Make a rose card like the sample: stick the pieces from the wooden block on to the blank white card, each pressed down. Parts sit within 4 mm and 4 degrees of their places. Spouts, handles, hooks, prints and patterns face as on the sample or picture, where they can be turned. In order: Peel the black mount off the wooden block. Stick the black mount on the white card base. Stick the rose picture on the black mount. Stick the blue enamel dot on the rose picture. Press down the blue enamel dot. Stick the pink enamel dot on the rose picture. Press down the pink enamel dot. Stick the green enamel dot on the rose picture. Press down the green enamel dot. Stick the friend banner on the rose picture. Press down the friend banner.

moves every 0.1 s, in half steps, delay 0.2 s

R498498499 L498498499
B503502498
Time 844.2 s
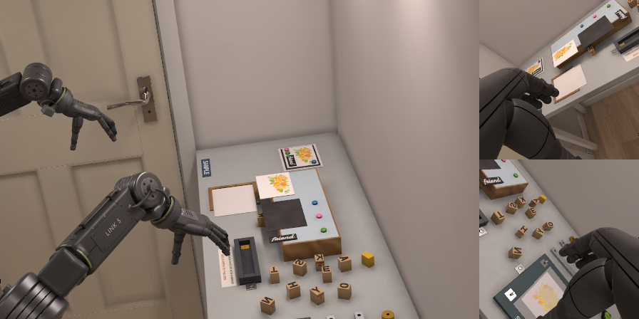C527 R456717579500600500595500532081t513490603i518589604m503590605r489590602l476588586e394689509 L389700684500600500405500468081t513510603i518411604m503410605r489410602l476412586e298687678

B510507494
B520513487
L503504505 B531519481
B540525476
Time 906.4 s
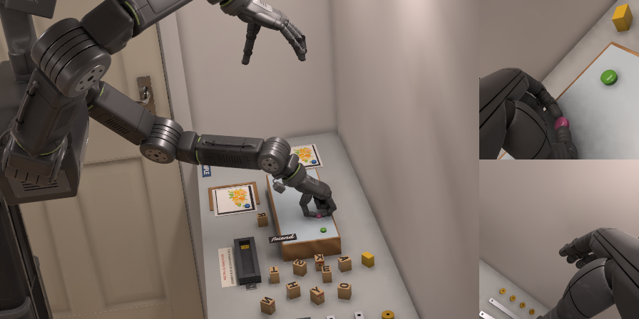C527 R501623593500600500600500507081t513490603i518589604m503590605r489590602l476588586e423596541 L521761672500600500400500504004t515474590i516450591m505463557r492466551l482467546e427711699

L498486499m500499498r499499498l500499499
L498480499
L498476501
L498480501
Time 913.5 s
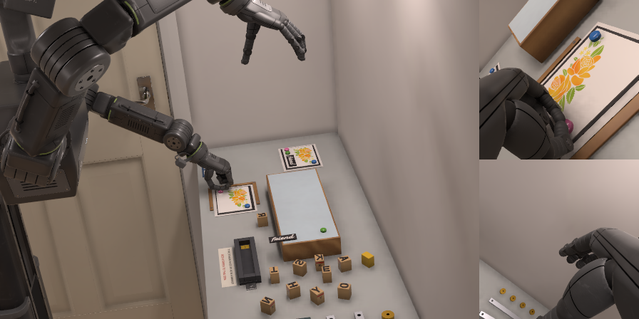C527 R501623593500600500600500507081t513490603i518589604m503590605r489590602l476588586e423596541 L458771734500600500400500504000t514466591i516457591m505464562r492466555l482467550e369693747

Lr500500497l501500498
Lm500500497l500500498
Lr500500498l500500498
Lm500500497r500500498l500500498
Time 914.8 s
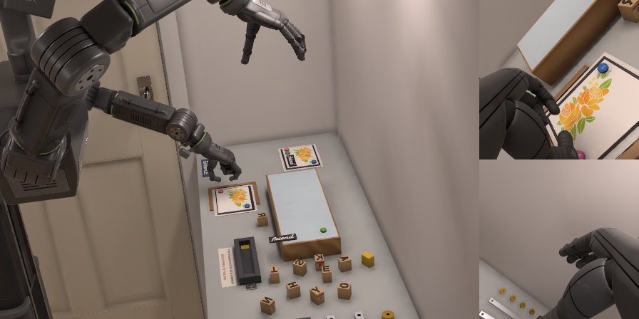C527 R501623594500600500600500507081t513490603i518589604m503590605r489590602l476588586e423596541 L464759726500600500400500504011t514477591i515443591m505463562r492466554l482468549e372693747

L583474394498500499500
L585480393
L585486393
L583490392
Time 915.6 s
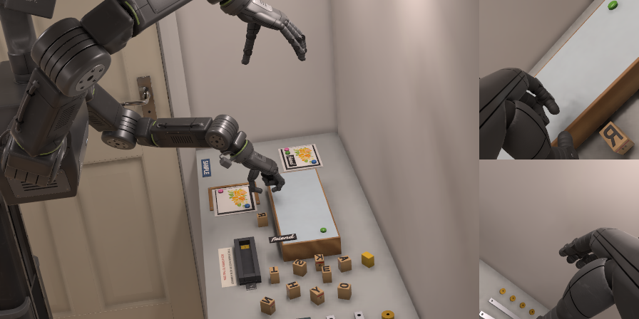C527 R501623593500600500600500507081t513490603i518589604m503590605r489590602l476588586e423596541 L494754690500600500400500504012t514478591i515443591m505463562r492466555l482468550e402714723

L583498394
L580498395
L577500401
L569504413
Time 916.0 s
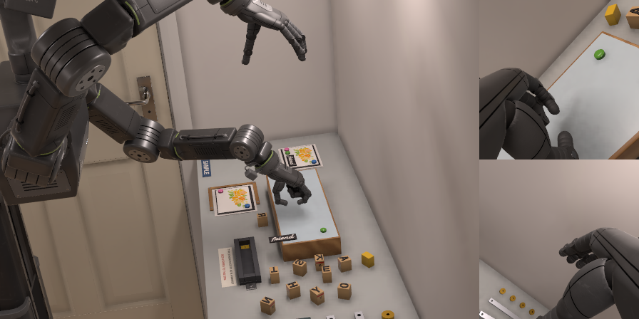C527 R501623593500600500600500507081t513490603i518589604m503590605r489590602l476588586e423596541 L509753672499600500400499504012t514478591i515443591m505463562r492466555l482468550e418715706

L557510426
L544516446
L529520462
L514518479
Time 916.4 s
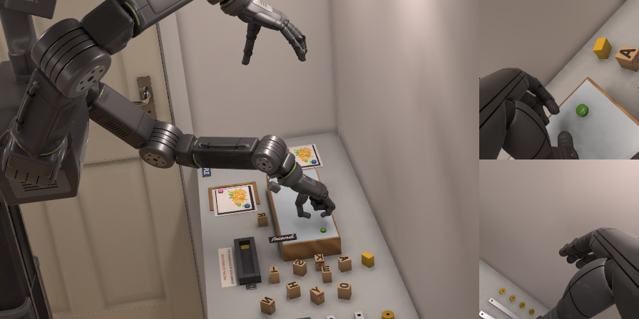C527 R501623593500600500600500507081t513490603i518589604m503590605r489590602l476588586e423596541 L520755658500600500400500504012t514478591i515443591m505463562r492466555l482468550e429711692

L505510491
L500504500
hold
hold
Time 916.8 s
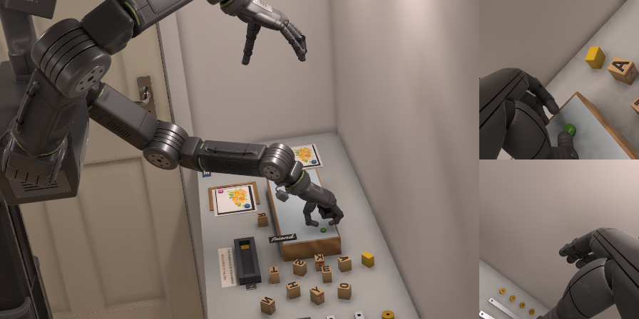C527 R501623593500600500600500507081t513490603i518589604m503590605r489590602l476588586e423596541 L522757655500600500400500504012t514478591i515443591m505463562r492466555l482468550e431710689

hold
hold
hold
L497500503
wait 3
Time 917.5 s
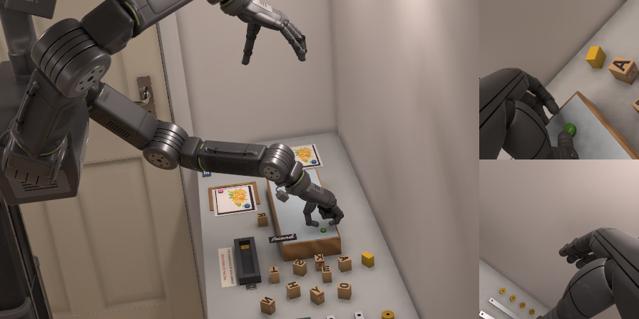C527 R501623593500600500600500507081t513490603i518589604m503590605r489590602l476588586e423596541 L522757655500600500400500504012t514478591i515443591m505463562r492466555l482468550e431710689

L497506503
L497514503
L497518503
L498518501t501497499i500502500
Lt501495499i500505500
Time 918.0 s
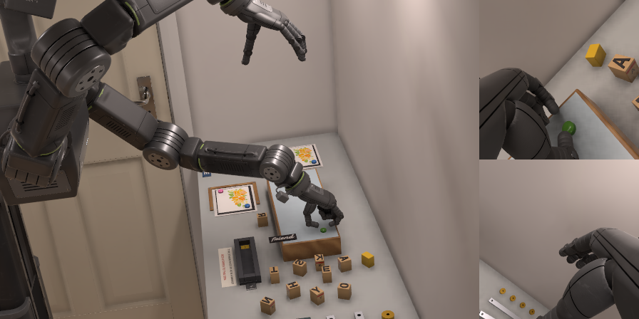C527 R501623593500600500600500507081t513490603i518589604m503590605r489590602l476588586e423596541 L522759656500600500400500504012t514478591i515443591m505463562r492466555l482468550e430710689

L496506499
Li500505500
Lt500503500i501505500
Li501505500
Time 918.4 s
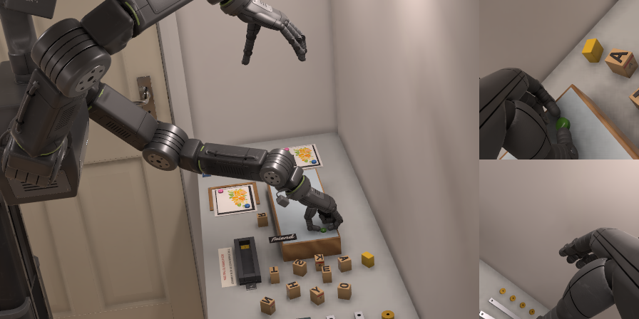C527 R501623593500600500600500507081t513490603i518589604m503590605r489590602l476588586e423596541 L522761656500600500400500504006t514474590i515447591m505463562r492466555l482468550e430710688

L499500502t500502500i500501500
Lt500497499i500502498m500500499r500500499l500499499
Lt500496499i500503498m500500497r500500497l501500498
Lt500496499l501500498
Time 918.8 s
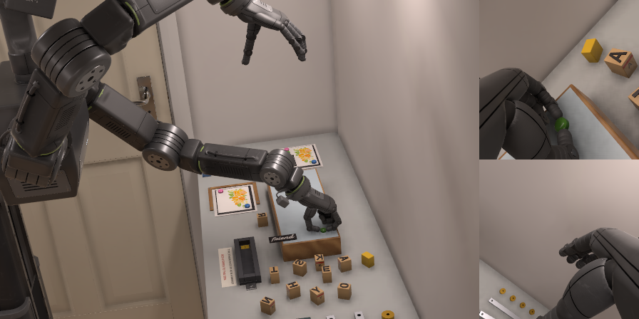C527 R502623593500600500600500507081t513490603i518589604m503590605r489590602l476588586e423596541 L522761655500600500400500504007t514476590i515450592m505463562r492466555l482468550e430710688

Lm500500497l501500498
L498498501i501504499m500500497r500500498l500500498
L498496501r500500498l500500498
L498494501t501497499m500500497r500500498
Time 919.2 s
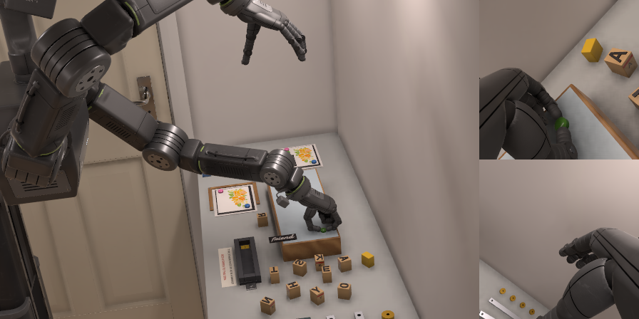C527 R501623593500600500600500507081t513490603i518589604m503590605r489590602l476588586e423596541 L522761656500600500400500504004t514474590i515450591m505463558r492466552l483467547e430710688

L496492501r500499498l500499499
L496490501t500496499i500504498m500499498l500499499
L498486501
L498480501
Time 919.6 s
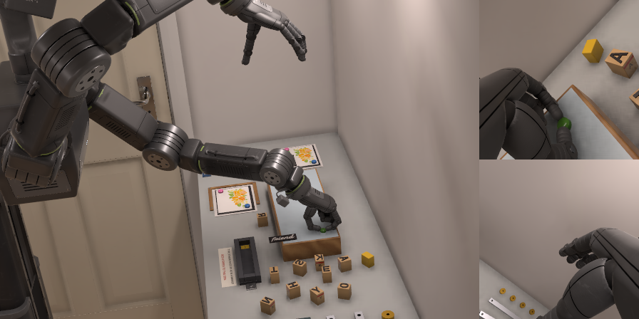C527 R501623593500600500600500507081t513490603i518589604m503590605r489590602l476588586e423596541 L522761656500600500400500504004t515474590i516451591m505463555r492466550l482467545e430710689

L498476501t500497499r499499499l500499499
L498480501i501503499m500501501r499499500l500499500
L498488501502500501500m500501502r500500501l500500501
hold
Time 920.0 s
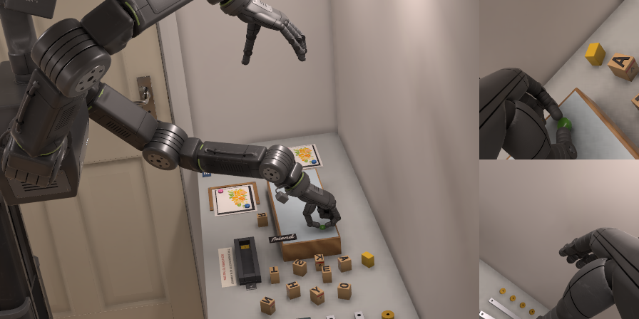C527 R501623593500600500600500507081t513490603i518589604m503590605r489590602l476588586e423596541 L522757656500600500400500504004t514474590i515451591m505462554r492465549l482466544e430710689

Li500503499
hold
hold
L486492515e494502521
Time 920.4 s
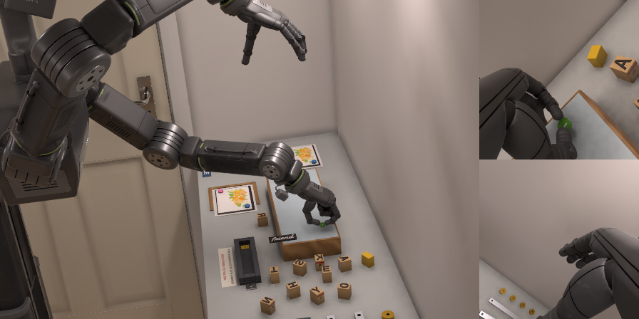C527 R501623593500600500600500507081t513490603i518589604m503590605r489590602l476588586e423596541 L522757656500600500400500504004t514474590i515451592m505463556r492465550l482466546e431710689

L471486531
L452486553
L437488570
L425494585
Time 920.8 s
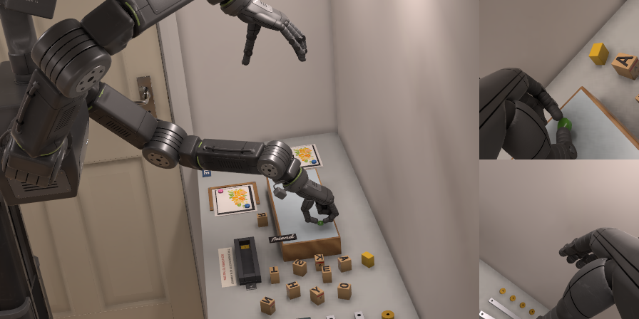C527 R502623593500600500600500507081t513490603i518589604m503590605r489590602l476588586e423596541 L520755659500600501400500504004t514474590i515451592m505463556r492465550l482466546e427712695

L416498595t501497499m500500501
L410500602t501496499i501503498
L408500603t501495498i501504498m500499500
L407498605i501505498m500499499r500499499l500500499
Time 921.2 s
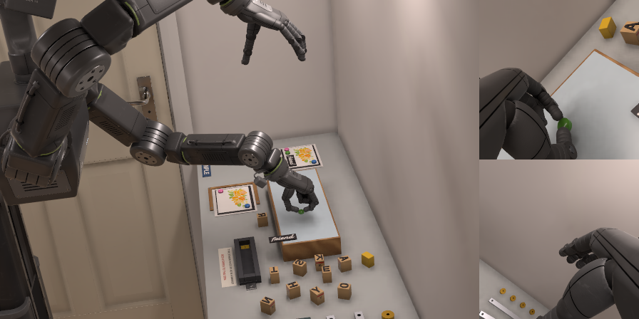C527 R501623593500600500600500507081t513490603i518589604m503590605r489590602l476588586e423596541 L507754673500600500400500504004t515474591i515451592m505463557r492465550l482466546e414716710

L408500603m500500498
L408500603m500500498
L408502603r500500499
L408506603
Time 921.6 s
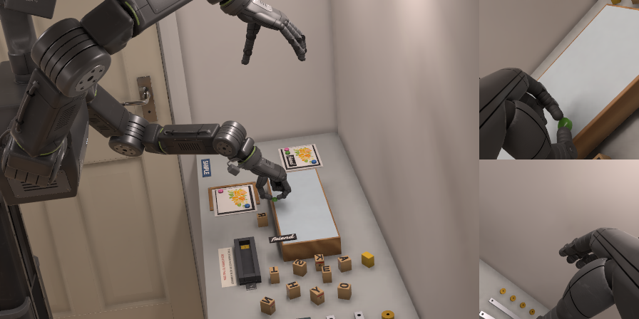C527 R501623593500600500600500507081t513490603i518589604m503590605r489590602l476588586e423596541 L489754693500600500400500504004t515474591i516452592m505463555r492464549l482466545e397714726

L408510603e410432581
L410514604
L411520600
L420532590
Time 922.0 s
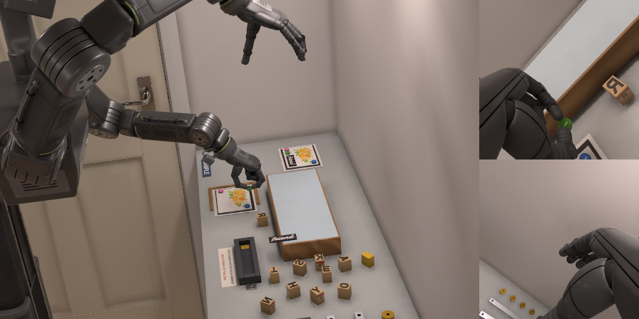C527 R501623593500600500600500507081t513490603i518589604m503590605r489590602l476588586e423596541 L475756709500600500400500504004t515474591i516452592m505463555r492465549l482466545e380703740

L429544578
L447554558
L462556539500500500500
L478548521
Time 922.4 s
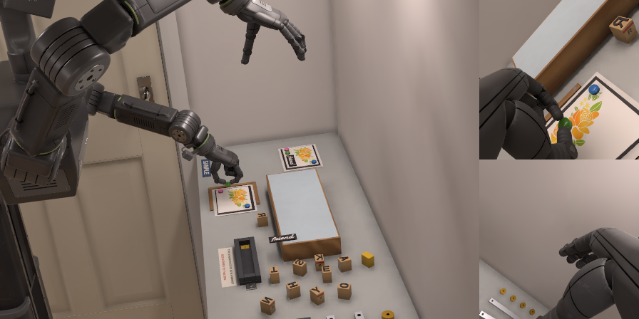C527 R501623594500600500600500507081t513490603i518589604m503590605r489590602l476588586e423596541 L462762725500600500400500504004t515474591i516452592m505463555r492465549l482466545e370693747

L487536511
L495520505
hold
L499502498
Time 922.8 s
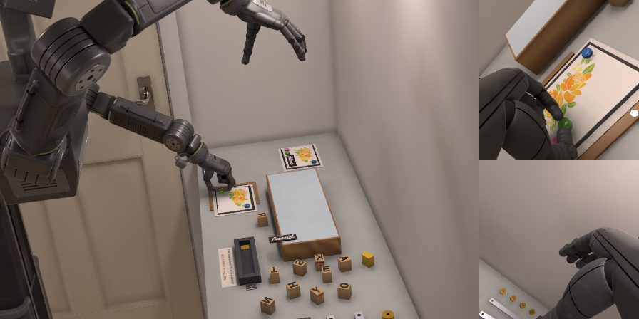C527 R501623594500600500600500507081t513490603i518589604m503590605r489590602l476588586e423596541 L458770729500600500400500504004t515474591i516452592m505463555r492465549l482466545e369694746

hold
hold
hold
hold
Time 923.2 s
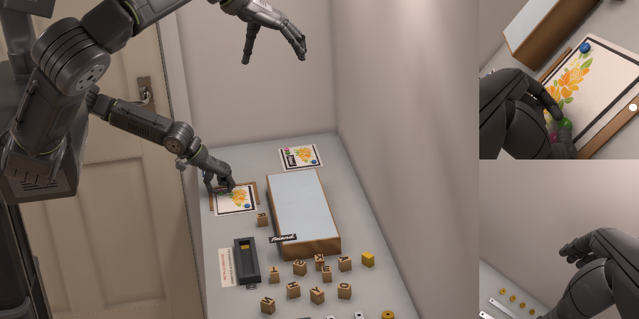C527 R501623594500600500600500507081t513490603i518589604m503590605r489590602l476588586e423596541 L458771729500600500400500504004t515474591i516452592m505463555r492465549l482466545e369694746

hold
L499498496
hold
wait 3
L498500499
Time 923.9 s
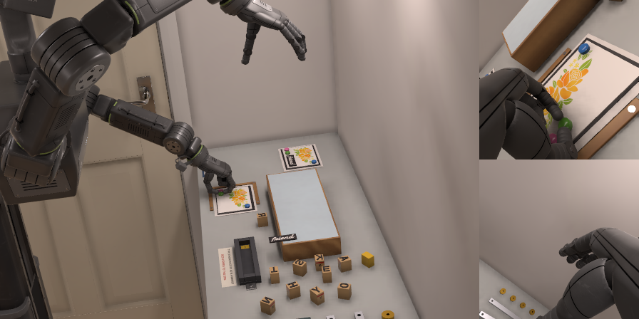C527 R501623594500600500600500507081t513490603i518589604m503590605r489590602l476588586e423596541 L458771729500600500400500504004t515474591i516452592m505463555r492465549l482466545e369695746

L498502499
L498504499
L498504499
hold
L498502499t500496499i500504498
Lt500499499i500501499
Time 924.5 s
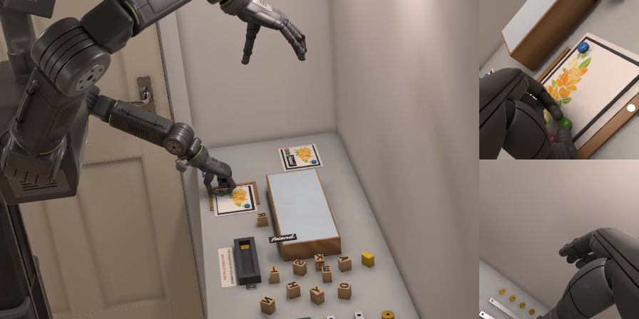C527 R501623594500600500600500507081t513490603i518589604m503590605r489590602l476588586e423596541 L458772729500600500400500504004t515474591i516452592m505463555r492465549l482466545e369695745

Lt500501500i500499500
Li500498500
Lt500502500i500497500
Lt500503500i500497500
Lt500504500i500495500m500500501r500500501l500500501
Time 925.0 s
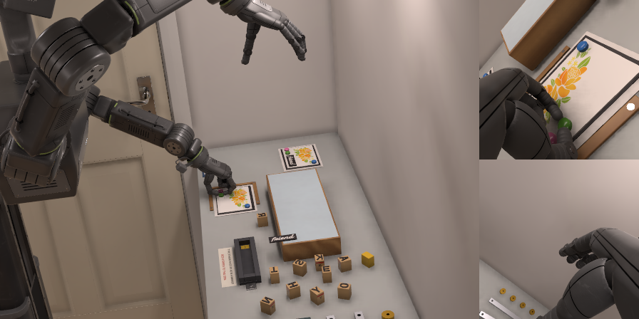C527 R501623594500600500600500507081t513490603i518589604m503590605r489590602l476588586e423596541 L458772729500600500400500504005t515475591i515450592m505463555r492465549l482466545e369695745

Lt500501500i499496500m500501504r500500502l500501503
L496496499m500500505r500500503
L496492499m500500505r500500503l501501503
L499488498t500497500i500503500m500500504r500502505l501500503
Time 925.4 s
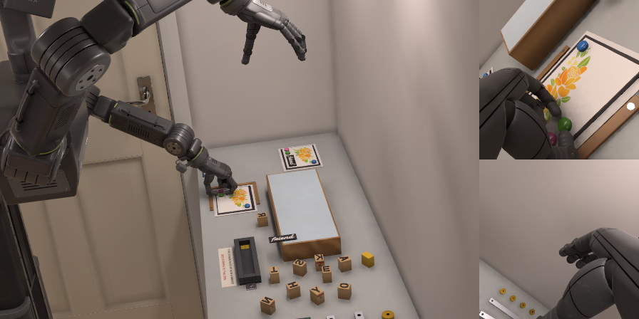C527 R501623594500600500600500507081t513490603i518589604m503590605r489590602l476588586e423596541 L458772729500600500400500504010t515477591i515445592m505463557r492465550l482467546e369695745

L499486498t500495500i501505500m500500503
L497488497i501505500
L497490497i501505500
Li500505500
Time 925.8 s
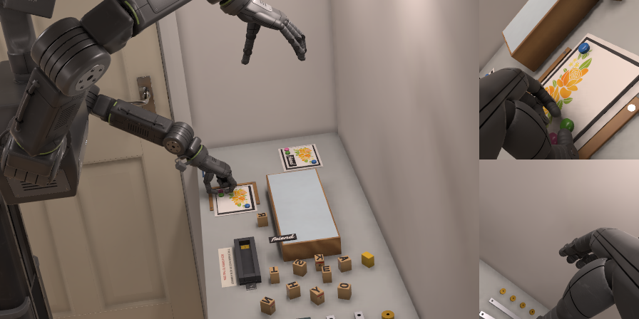C527 R501623594500600500600500507081t513490603i518589604m503590605r489590602l476588586e423596541 L458770729500600500400500504005t515474591i515448592m505463562r492467555l482467550e369694746

Lt500499500i500505500
L498500499t500497500i501505499
L498504499t500496500i501504499
L499506498t500496500
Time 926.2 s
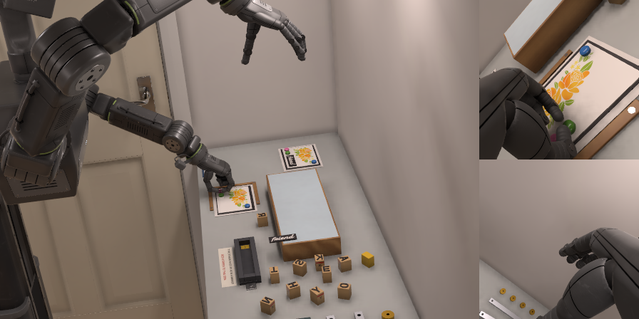C527 R501623594500600500600500507081t513490603i518589604m503590605r489590602l476588586e423596541 L458770729500600500400500504000t515471591i516454592m505463562r492467556l482467550e369694746

L499508498t500496500
L499508498t500496500i500501500
Lt500497499i499500500
Lt500498498i500503498m500500499r500499499
